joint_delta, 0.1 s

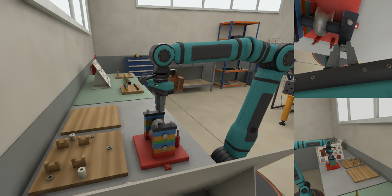R joints 4 -19 111 0 88 150, 462 -25 1016, 0 0 -100, 44 -90 0, 16. Base. Camera 667 551 1282, -23 -91 -34, -97 25 -1

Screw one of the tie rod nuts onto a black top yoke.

R500500500500500500510 B500500500
